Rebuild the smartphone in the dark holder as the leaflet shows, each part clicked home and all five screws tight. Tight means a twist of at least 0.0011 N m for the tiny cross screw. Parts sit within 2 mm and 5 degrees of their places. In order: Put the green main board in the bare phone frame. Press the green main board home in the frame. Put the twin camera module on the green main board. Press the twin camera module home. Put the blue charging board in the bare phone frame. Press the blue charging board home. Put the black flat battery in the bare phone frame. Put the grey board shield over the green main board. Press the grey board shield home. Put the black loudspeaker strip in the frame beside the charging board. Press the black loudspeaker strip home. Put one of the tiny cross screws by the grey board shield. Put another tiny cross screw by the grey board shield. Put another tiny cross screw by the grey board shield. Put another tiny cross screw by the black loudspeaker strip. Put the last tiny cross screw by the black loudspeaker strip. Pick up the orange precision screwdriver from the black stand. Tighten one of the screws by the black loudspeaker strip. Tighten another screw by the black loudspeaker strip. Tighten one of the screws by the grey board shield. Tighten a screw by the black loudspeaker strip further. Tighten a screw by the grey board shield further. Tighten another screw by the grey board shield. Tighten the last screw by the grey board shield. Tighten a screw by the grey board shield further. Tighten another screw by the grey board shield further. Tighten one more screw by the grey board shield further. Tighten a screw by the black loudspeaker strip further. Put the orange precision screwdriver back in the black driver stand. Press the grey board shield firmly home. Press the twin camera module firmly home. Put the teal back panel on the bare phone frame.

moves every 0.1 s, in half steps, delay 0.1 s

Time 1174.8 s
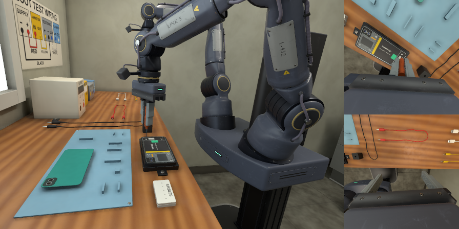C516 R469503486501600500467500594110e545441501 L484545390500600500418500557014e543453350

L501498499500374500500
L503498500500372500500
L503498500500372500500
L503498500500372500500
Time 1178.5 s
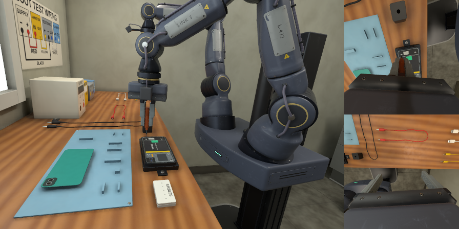C516 R469503486501600500467500594110e545441501 L484546390500600500597500474014e548445375

L504498499500626500500
L503498497500626500500
L501498499500626500500
L501498499500626500500
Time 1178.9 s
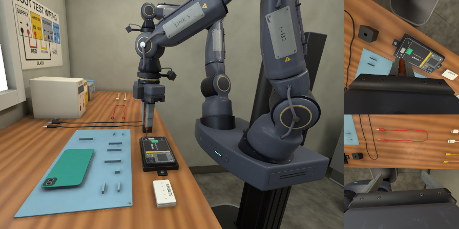C516 R469503486501600500467500594110e545441501 L484546390500600500540500408014e547446367

L501500499500624500500
L501500499500626500500
L501500499500628500500
L501498499500628500500
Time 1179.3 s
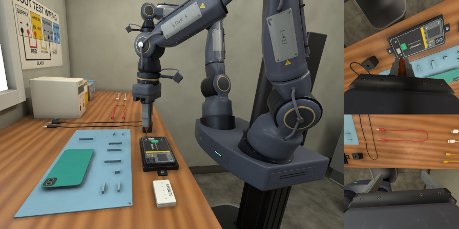C516 R469503486501600500467500594110e545441501 L484546390500600500454500411014e545448360

L501498499500626500500
L501498499500624500500
L501498499500628500500
L501498499500626500500
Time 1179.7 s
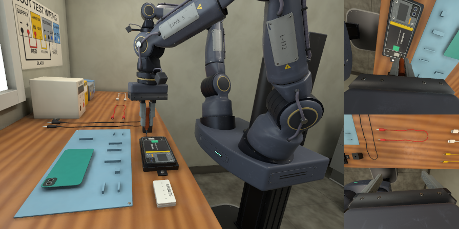C516 R469503486501600500467500594110e545441501 L483546389500600500402500480014e544451354

L503500500500628500500
L501500501501628501500
L501500501501624501500
L500498500500626500500
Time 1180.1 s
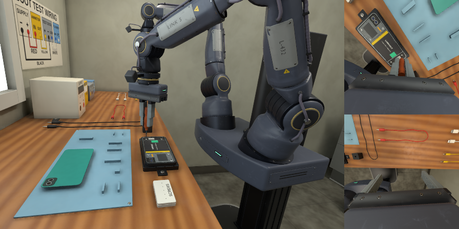C516 R469503486501600500467500594110e545441501 L483546389500600500423500564014e542455348

L501498501500628500500
L503500500500628500500
L503500500501618501500
L503500500500576500500
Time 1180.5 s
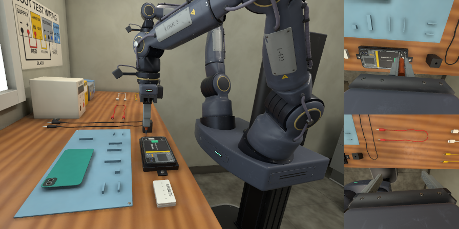C516 R469503486501600500467500594110e545441501 L483546390500600500502500600014e540460342

L501498501500530500500
hold
L501498499
hold
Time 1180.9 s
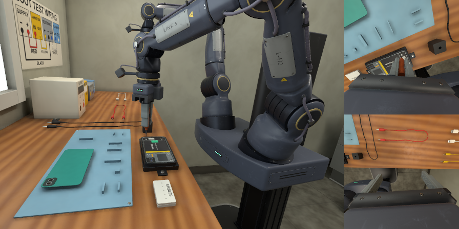C516 R469503486501600500467500594110e545441501 L483546390500600500525500597014e539460342

L501494499
L503492500500492500500
L503494500500450500500
L504498499500406500500
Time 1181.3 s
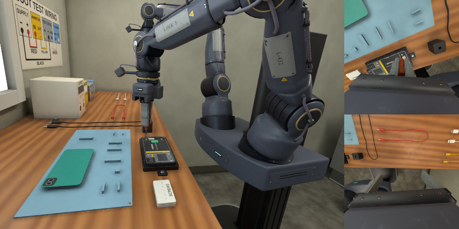C516 R469503486501600500467500594110e545441501 L483545390500600500520500598014e540459343

L504498499499380501500
L503498500499374501500
L501498499500374500500
L501498499500374500500
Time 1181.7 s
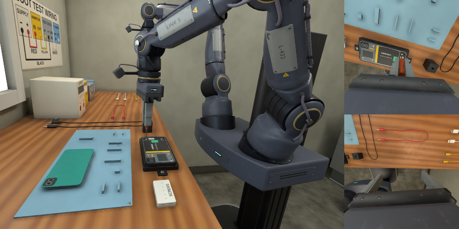C516 R469503486501600500467500594110e545441501 L483545390500600500441500581014e542455348

L501498499500374500500
L503498500500374500500
L503498500500372500500
L503498500500374500500
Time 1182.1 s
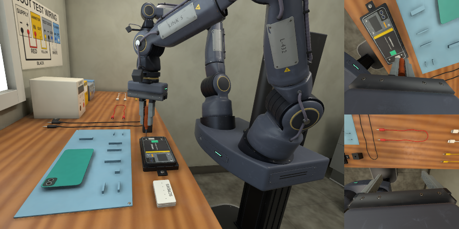C516 R469503486501600500467500594110e545441501 L483545389500600500400500504014e544451354

L503498500499376501500
L504498499500374500500
L503498500500376500500
L503500500500372500500
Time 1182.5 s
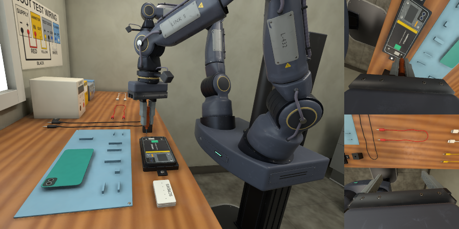C516 R469503486501600500467500594110e545441501 L484545389500600500433500425014e546448360

L503500500500372500500
L503500500500372500500
L501498501501376501500
L501498501500374500500
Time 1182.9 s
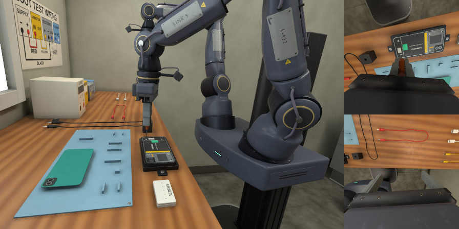C516 R469503486501600500467500594110e545441501 L484545390500600500517500401014e547446367

L503498500500374500500
L503498500500376500500
L503498500499374501500
L501498499499374501500
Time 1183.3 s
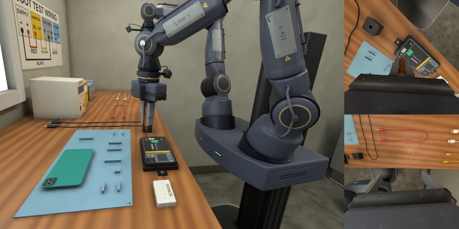C516 R469503486501600500467500594110e545441501 L484545390500600500587500451014e549445375

L500498500500372500500
L501500499501376501500
L501500499500374500500
L501500499500374500500
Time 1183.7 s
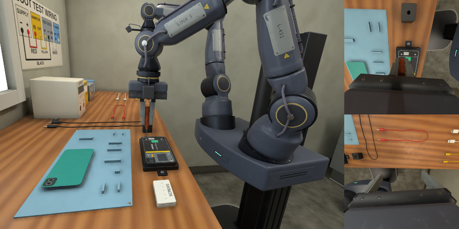C516 R469503486501600500467500594110e545441501 L483545390500600500592500538014e550444383

L501500499500376500500
L503500500499384501500
L503500500499422501500
L501498499500468500500
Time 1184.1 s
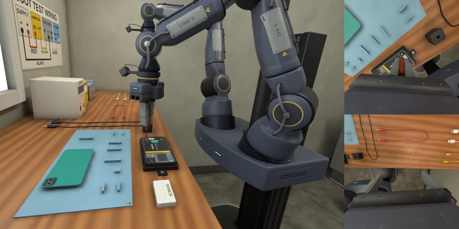C516 R469503486501600500467500594110e545441501 L483545390500600500533500594014e550445392

hold
hold
L501500501500500500500
L501502501500508500500
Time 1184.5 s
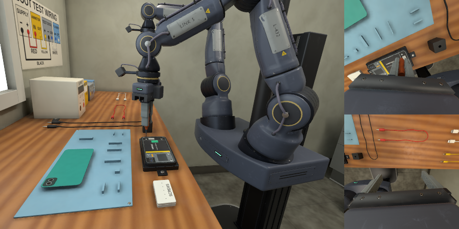C516 R469503486501600500467500594110e545441501 L483545390500600500528500596014e550445392

L501504501500548500500
L503502500501594501500
L504500499501620501500
L504498499500628500500
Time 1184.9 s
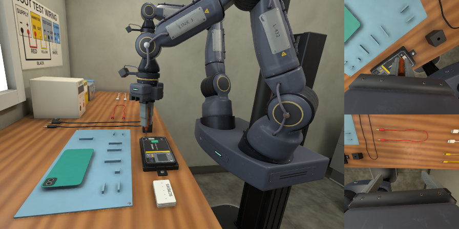C516 R469503486501600500467500594110e545441501 L483546390500600500566500575014e549445386

L503498500500626500500
L503498500500624500500
L504498499500626500500
L504498499500624500500
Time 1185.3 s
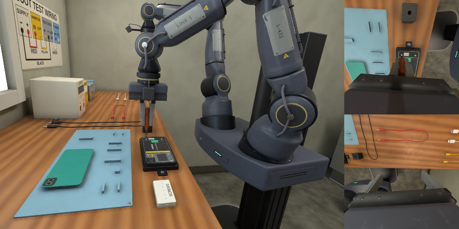C516 R469503486501600500467500594110e545441501 L484546390500600500600500496014e548445377

L501498499500626500500
L501500499500626500500
L501498499500626500500
L504498499500626500500
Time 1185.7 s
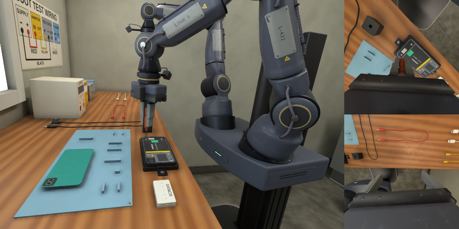C516 R469503486501600500467500594110e545441501 L483546390500600500560500420014e547446369

L503498500500628500500
L501500499500624500500
L501500499500624500500
L501498499500628500500
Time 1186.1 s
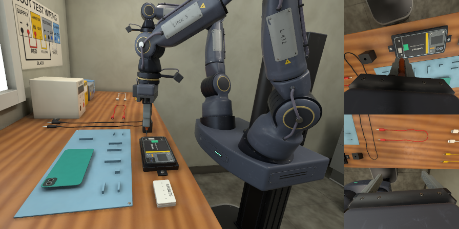C516 R469503486501600500467500594110e545441501 L484546390500600500474500403014e546448362

L501498499500624500500
L501498499500626500500
L501500499500624500500
L501498499500626500500
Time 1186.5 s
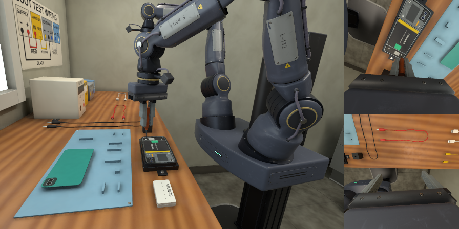C516 R469503486501600500467500594110e545441501 L483546390500600500409500458014e544451356

L501498499500628500500
L503498500500628500500
L501500501500626500500
L501500501500624500500
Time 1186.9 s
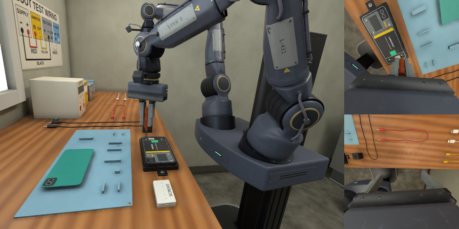C516 R469503486501600500467500594110e545441501 L483546390500600500411500545014e542454350

L500500500500628500500
L503498500501628501500
L503498500501624501500
L503498500500620500500
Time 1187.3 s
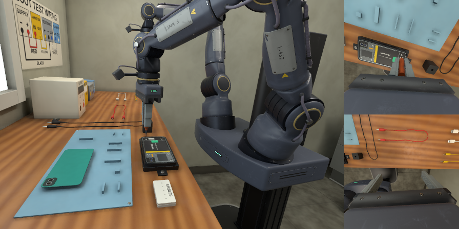C516 R469503486501600500467500594110e545441501 L483546390500600500480500598014e540458344

L501500501500574500500
L501500501500532500500
hold
hold
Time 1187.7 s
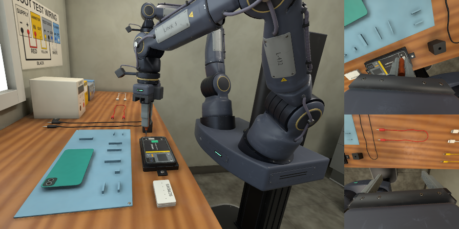C516 R469503486501600500467500594110e545441501 L483546390500600500525500597014e539460342

L501496499
L501492499500492500500
L503492500500452500500
L504496499500406500500
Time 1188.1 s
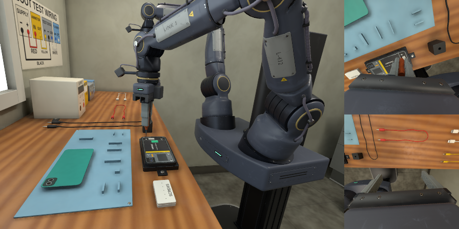C516 R469503486501600500467500594110e545441501 L483545390500600500513500599014e540459343

L504498499500378500500
L501500499500374500500
L501498499499374501500
L501498499499376501500
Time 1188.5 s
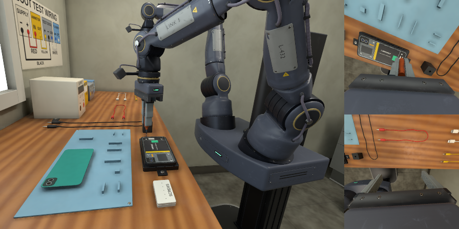C516 R469503486501600500467500594110e545441501 L483545390500600500432500574014e542455348

L503498500500374500500
L503498500500376500500
L503498500500374500500
L503498500500376500500
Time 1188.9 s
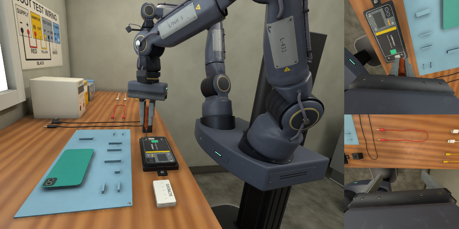C516 R469503486501600500467500594110e545441501 L483545390500600500400500493014e544451354

L503498500500374500500
L503498500500376500500
L503498500500376500500
L503500500500374500500
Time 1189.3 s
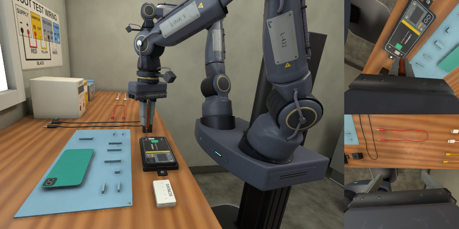C516 R469503486501600500467500594110e545441501 L484545390500600500442500418014e546448361

L503500500500372500500
L503500500500372500500
L503498500499374501500
L503498500499376501500
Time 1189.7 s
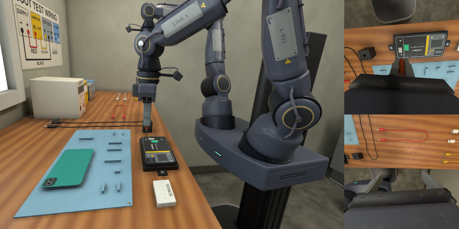C516 R469503486501600500467500594110e545441501 L484545390500600500528500404014e547446367

L501498501500374500500
L501498501501374501500
L500498500501374501500
L501498499500376500500
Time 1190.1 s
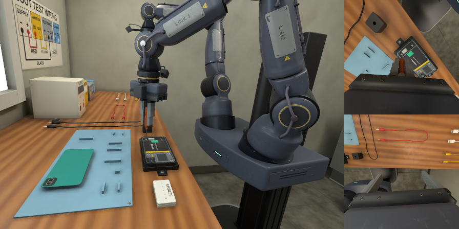C516 R469503486501600500467500594110e545441501 L484545390500600500593500462014e549445375

L501500499500376500500
L503500500500374500500
L503498500500374500500
L501498499500374500500
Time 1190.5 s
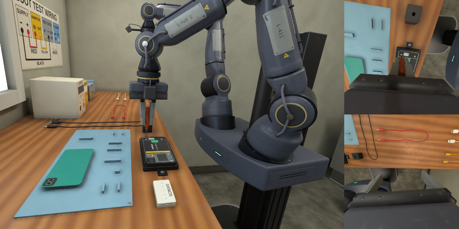C516 R469503486501600500467500594110e545441501 L483545390500600500588500548014e549445383

L501500499499374501500
L501500499499382501500
L501500499500422500500
L501500499500470500500
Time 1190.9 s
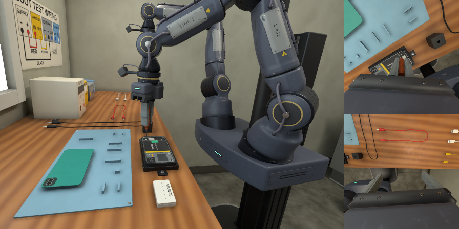C516 R469503486501600500467500594110e545441501 L483545390500600500530500595014e550445392

hold
hold
hold
L503500497500508500500
L504502499500550500500
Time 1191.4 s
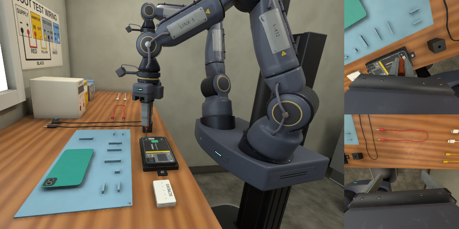C516 R469503486501600500467500594110e545441501 L483545390500600500528500596014e550445392

L503502500500596500500
L503500500500620500500
L501498499500624500500
L504498499501626499500
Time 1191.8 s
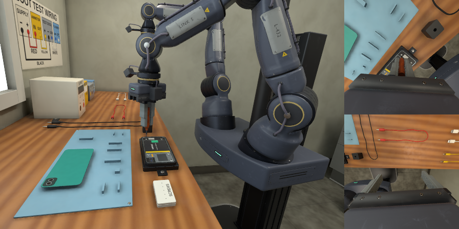C516 R469503486501600500467500594110e545441501 L483546390500600499581500558014e549445384

L503498500501624499500
L503498500501624501500
L503498500501626501500
L504498499500624500500
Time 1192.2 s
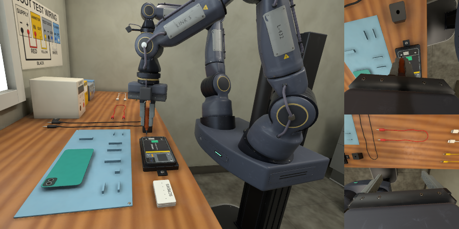C516 R469503486501600500467500594110e545441501 L484546390500600500597500474014e548445375

L503500497500626500500
L501500499500626500500
L501498499500626500500
L501498499500626500500
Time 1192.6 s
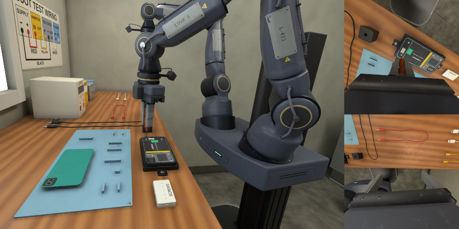C516 R469503486501600500467500594110e545441501 L484546390500600500540500408014e547446367

L501498499500626500500
L501500499500626500500
L501500499500626500500
L501500499500624500500
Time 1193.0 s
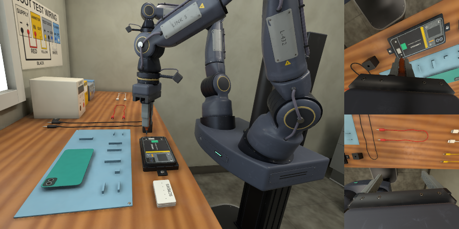C516 R469503486501600500467500594110e545441501 L484546390500600500454500411014e545449360

L501498499500628500500
L503498500500626500500
L501498499501626501500
L503500500500626500500
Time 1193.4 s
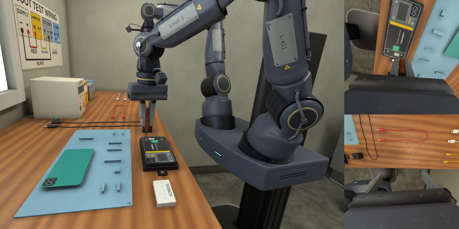C516 R469503486501600500467500594110e545441501 L483546390500600500402500480014e543452354

L501500499500626500500
L501498501500626500500
L501498499501628501500
L503498500501626501500
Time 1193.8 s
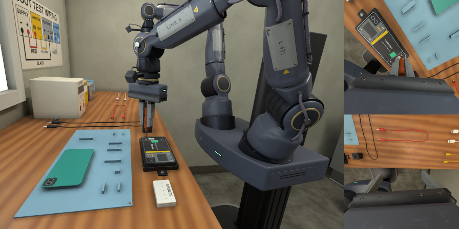C516 R469503486501600500467500594110e545441501 L483546390500600500423500564014e542455348

L503500500500626500500
L501500501499626501500
L500498500500616500500
L503498500500576500500
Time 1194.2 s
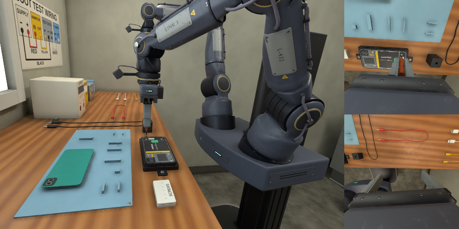C516 R469503486501600500467500594110e545441501 L483546390500600500503500600014e539460342

hold
hold
L500498500500500500500
hold
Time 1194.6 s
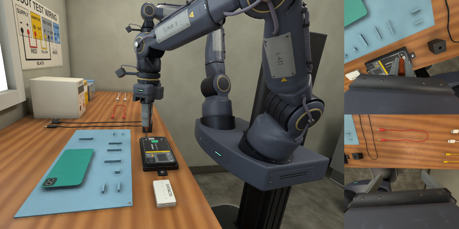C516 R469503486501600500467500594110e545441501 L483546390500600500525500597014e539460342

hold
L504496499
L504494499500492500500
L503494500500450500500
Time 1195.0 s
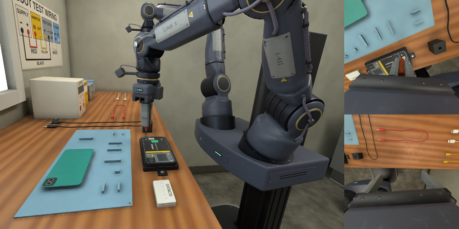C516 R469503486501600500467500594110e545441501 L483545390500600500525500597014e539460342

L503496500500406500500
L503498500500380500500
L501498499500376500500
L501498499500376500500
